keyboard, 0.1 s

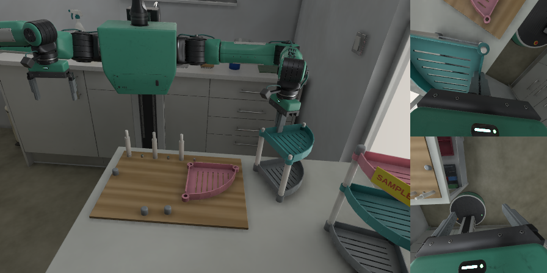R -493 396 882, 0 100 0, -100 0 -9, 110. L 281 458 839, -1 100 0, -31 0 95, 2. Base. Camera 631, 3 52 86, 100 -5 0

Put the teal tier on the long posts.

L> z30
